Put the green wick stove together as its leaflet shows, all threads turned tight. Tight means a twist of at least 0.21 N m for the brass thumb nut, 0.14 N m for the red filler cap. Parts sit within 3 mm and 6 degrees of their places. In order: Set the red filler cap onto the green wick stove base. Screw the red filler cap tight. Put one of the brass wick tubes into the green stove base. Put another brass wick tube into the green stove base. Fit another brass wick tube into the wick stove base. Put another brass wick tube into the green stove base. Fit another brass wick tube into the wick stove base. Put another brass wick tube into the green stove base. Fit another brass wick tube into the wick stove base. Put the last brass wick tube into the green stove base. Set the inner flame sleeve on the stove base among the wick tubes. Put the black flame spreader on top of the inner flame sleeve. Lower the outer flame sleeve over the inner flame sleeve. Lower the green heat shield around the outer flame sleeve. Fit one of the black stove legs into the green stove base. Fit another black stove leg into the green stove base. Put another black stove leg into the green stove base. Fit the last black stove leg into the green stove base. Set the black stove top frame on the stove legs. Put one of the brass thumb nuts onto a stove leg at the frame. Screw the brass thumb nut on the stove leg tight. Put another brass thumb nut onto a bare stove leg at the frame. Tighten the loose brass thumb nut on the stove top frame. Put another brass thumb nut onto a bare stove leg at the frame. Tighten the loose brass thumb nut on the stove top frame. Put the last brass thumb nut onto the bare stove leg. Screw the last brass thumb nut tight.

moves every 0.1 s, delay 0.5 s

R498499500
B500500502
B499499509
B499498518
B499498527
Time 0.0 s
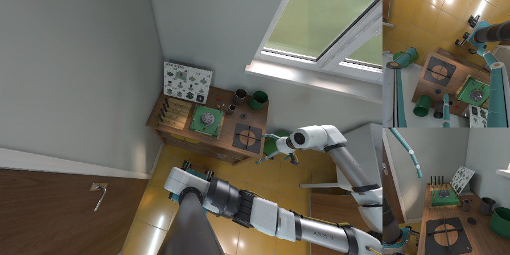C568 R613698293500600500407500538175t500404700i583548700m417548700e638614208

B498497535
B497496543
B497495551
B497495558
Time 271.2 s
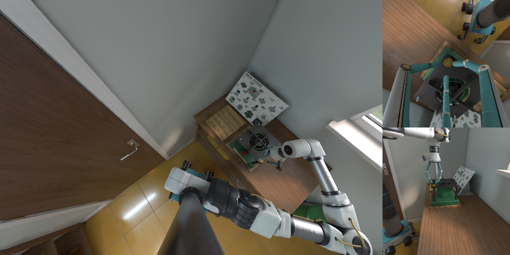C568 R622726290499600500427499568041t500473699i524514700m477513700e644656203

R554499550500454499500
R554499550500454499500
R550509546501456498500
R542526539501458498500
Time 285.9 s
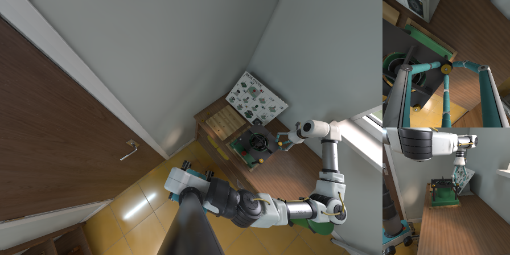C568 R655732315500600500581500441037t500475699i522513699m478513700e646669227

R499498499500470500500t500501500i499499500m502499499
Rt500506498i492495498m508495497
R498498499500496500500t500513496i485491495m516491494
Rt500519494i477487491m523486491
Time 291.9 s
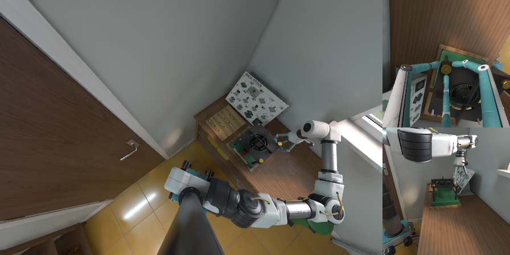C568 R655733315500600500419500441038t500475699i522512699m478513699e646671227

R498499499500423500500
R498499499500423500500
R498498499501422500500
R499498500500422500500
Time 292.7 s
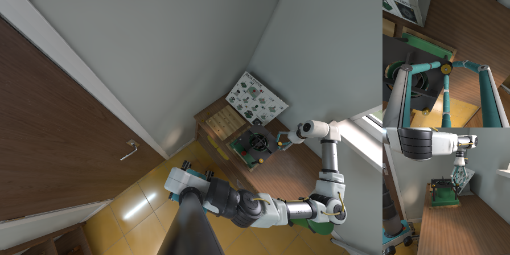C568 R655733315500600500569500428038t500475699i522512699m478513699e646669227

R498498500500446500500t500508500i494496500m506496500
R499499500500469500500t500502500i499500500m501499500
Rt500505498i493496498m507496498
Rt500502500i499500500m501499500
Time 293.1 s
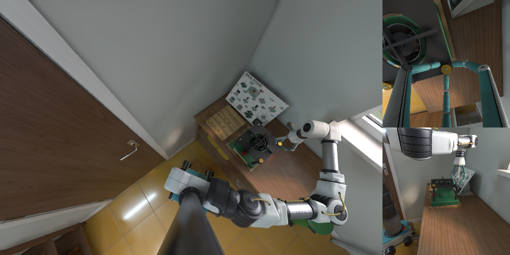C568 R655733315500600500600500504038t500475699i522512699m478513699e646668227

Rt500503501i497499501m503498501
R498498499t500497501i502501501m502499501
Rm503498500
Rt500507498i494496498m506497498
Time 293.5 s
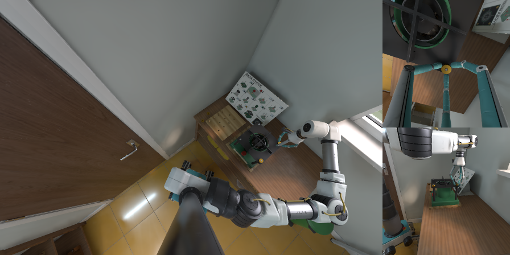C568 R655733315500600500588500548029t500480699i519511699m481511699e646668227

Rt500515496i484491495m513492495
Rt500520494i477487491m521488491
Rt500513496i483490494m516490494
Ri484489494
Rt500513496
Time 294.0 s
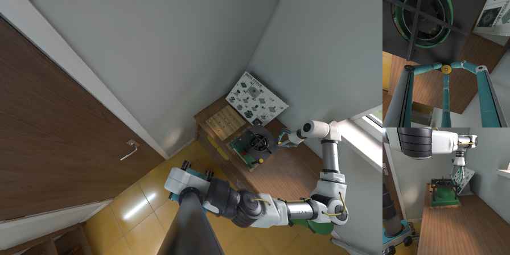C568 R655733315500600500587500550027t500479700i518511700m484509700e646668227

Rm517490493
Rt500514495i483488493m517489493
Rm518489493
Rt500515495i482488493
Rm519489492
Ri481487492m519488492
Rt500516495
Ri480487492m520488492
Rm521488491
R499498500500512500500t500517494i479486491m521487491
R499498500500535500500i478486491
R499498500500556500500t500518494m522486491
R498498500500570500500i477486490m521486490
R498498500500575500500t500519493m521485490
R499498500500577500500
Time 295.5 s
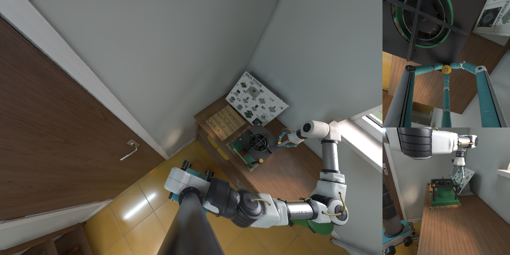C568 R655733315500600500587500549021t500484699i515510699m486509699e646668227

R499498500500577499500
R499498500500577499500
R499498500500578499500
R499498499500578500500
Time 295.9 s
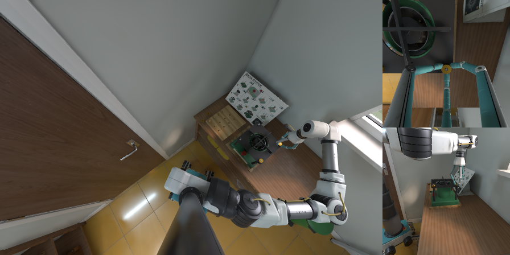C568 R655733315500600500600500503021t500484699i515509699m487509699e646668227

R499498499500578500500
R499498499500578500500
R499498499500577500500
R499498499500577500500
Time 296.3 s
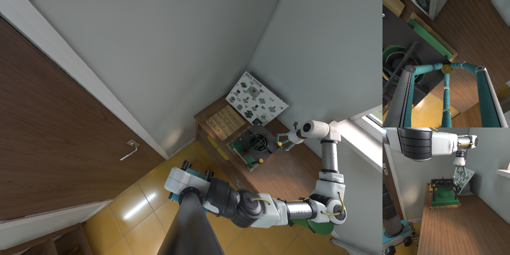C568 R655733315500600500561500421021t500484699i515509699m487509699e646670227

R499498499500577500500
R499498499500578500500
R499498499500578500500i476487490m521484490
R499498499499578500500
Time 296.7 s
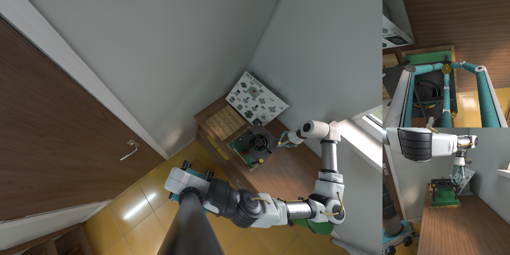C568 R655733315500600500491500400021t500484699i515509699m487509699e646670227

R499498499499578500500
R498498499500578500500e500500500
R498498499500577500500
R498498498500577500500
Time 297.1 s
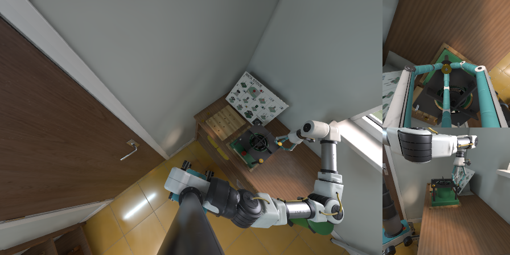C568 R655733315500600500419500441021t500484699i515509699m487509699e646671227

R498498499500577500500
R498498499500578500500
R498498499500565500500t500509497i488492496m511492496
R498498499500542500500t500500501i500500501m500500501
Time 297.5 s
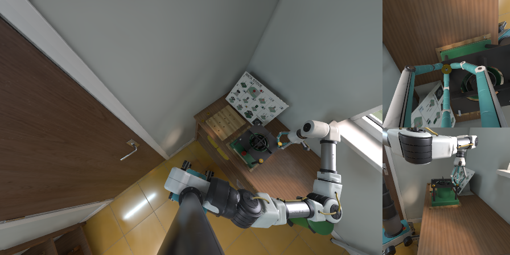C568 R655734315500600500403500523021t500484699i515510699m486509699e645673227

Rt500499500i501501500m499500500
Rt500499500m499500500
Rt500498499i501501499m499500499
R499498500500501500500t500498500i502501500m498500500
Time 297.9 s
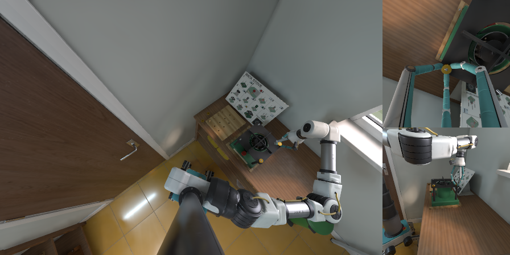C568 R655734315500600500462500593021t500484699i515510699m486509699e645673227

Rt500494500i505502500m494502499
Rm494502500
Rm496502500
R498499499i501500500
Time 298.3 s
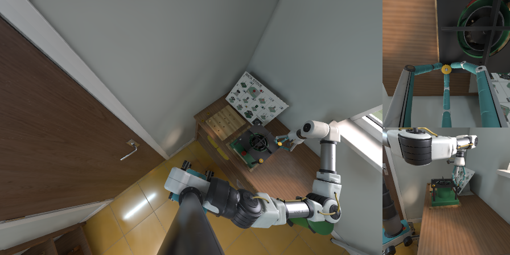C568 R655733315500600500487500599025t500482699i517511699m484511700e645674227

R498499499500487500500
R498499499500464500500
R498498499500442500500
R498498500500429499500
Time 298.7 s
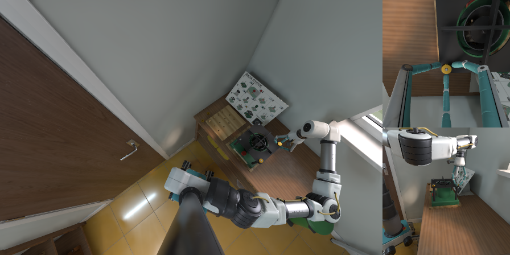C568 R655733315500600500488500599035t500476699i521513699m479512699e645674227

R498498500500424499500
R499498500500422500500
R499498499500422500500
R499499499500421500500
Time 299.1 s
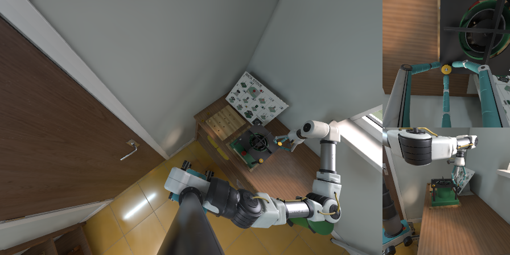C568 R655733315500600500476500597037t500475699i522513699m478513699e645673227

R498499499500421500500
R498498500500421500500
R498498500500421500500
R499499499500422500500
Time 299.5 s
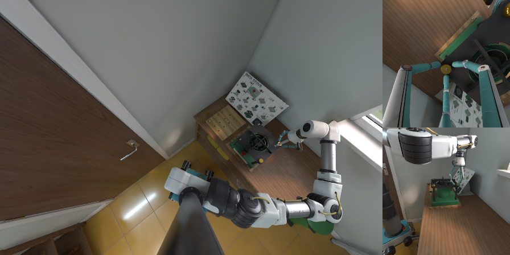C568 R655733315500600500413500550037t500475699i522513699m478513699e645672227

R499499499500422500500
R499499499500421500500
R498498500501421500500
R498498500501421500500
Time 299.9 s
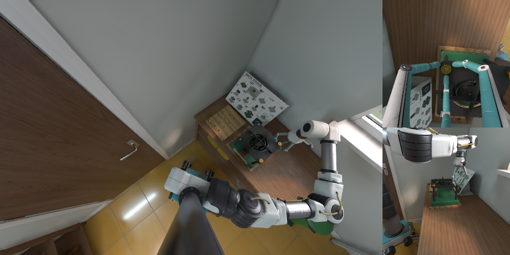C568 R655733315500600500406500466037t500475699i522513699m478513699e646671227

R498498499501421500500
R498499499500421500500
R499499499500421500500
R499499500500421500500
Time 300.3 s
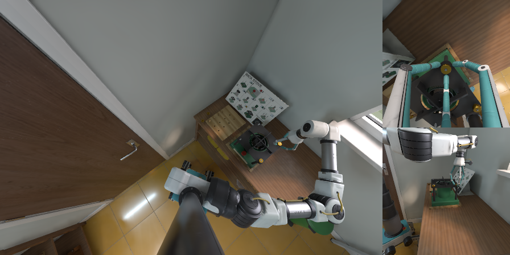C568 R655734315500600499475499403037t500475699i522513699m478513699e646670227

R499498500500422500500
R498498499500422500500
R498498499500421500500
R498498499500421500500
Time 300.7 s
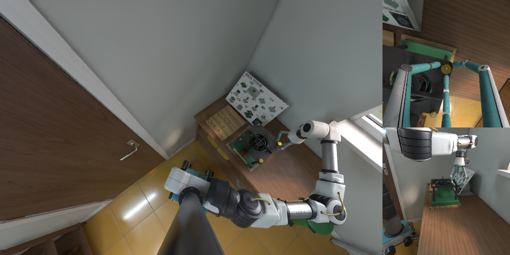C568 R655733315500600500548500412037t500475699i522513699m478513699e646669227

R499498500500434500500t500504500i496497500m504497500
R499499500500457500500t500510500i491494500m509495500
Rt500502500i496498499m504498499
Rt500508497i489494496m511494496
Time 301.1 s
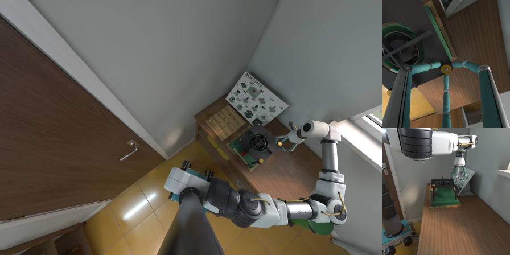C568 R655733315500600500600500490037t500475699i522513699m478513699e646669227

Rt500515495i482489493m518490493
R498498499t500517494i478487491m522488491
hold
hold
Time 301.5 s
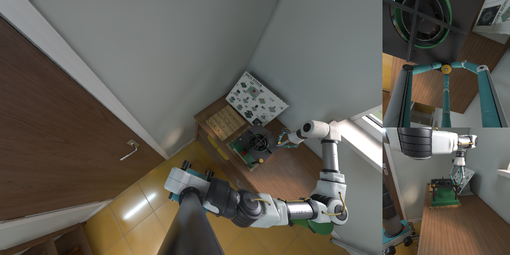C568 R655733315500600500586500551027t500480699i517510699m482510699e646668227

Rt500515495
hold
hold
R498497500
hold
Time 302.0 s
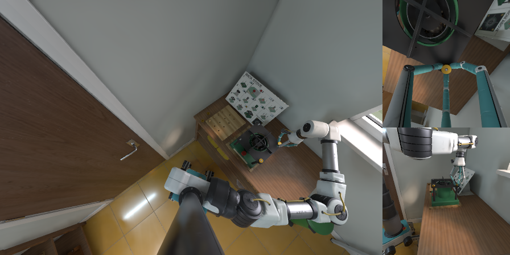C568 R655734315500600500582500557021t500483698i515509698m486508698e646668227

hold
R498497500500524500500t500522492i470482486m530485487
R498497500500549500500t500524491i468481484m532484485
R498497500500569500500i467481484
R498497500500576499500
R498497500500578499500
R498498500500579499500
R498497500501580500500
R499497500501580500500
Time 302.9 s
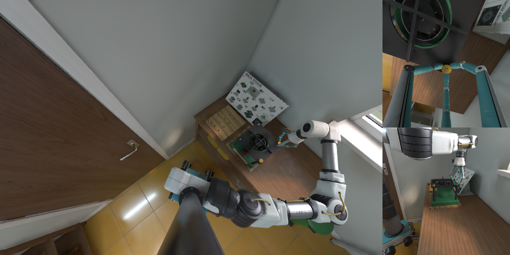C568 R655734315500600500592501540020t500483698i515509698m486508698e646668227

R499497500500580500500
R499497500500580500500
R499497500500580500500
R499497499500580500500
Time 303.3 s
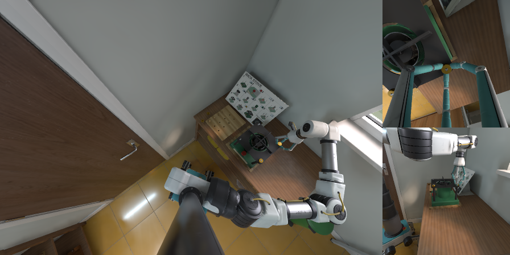C568 R655734315500600500586500448020t500484698i515509698m486508698e646669227

R499497499500580500500
R499498499500580500500
R499497499500580500500
R499497499500580500500i467481483m533484484e500500500
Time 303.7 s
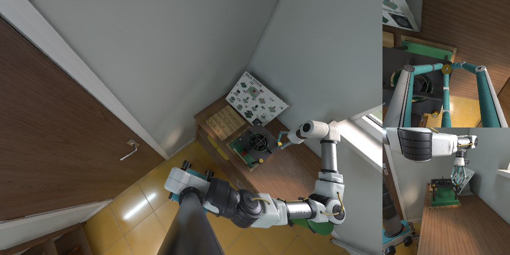C568 R655734315500600500526500403020t500484697i515509698m486508698e646670227

R498497499499580500500
R498497499499580500500
R498498498500580500500
R498497498500577500500
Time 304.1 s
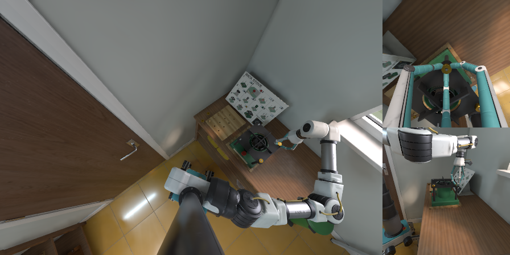C568 R655734315500600500433500425020t500484697i515509698m486508698e645672227

R498497498500562500500
R497497499500545500500
R497497499500532500500i465483483m531483485
R497497499500526500500
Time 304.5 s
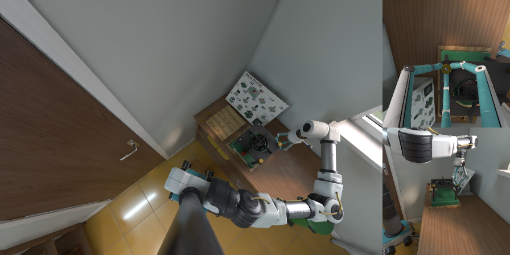C568 R655734315500600500400500504020t500484698i515509698m487508698e645672227

R497497498500523500500i463485483m529481485
R497497499500522500500
R497497500500522500500t500519493i466490485m524479487
R497497500500522500500t501514496i471495490m517481491
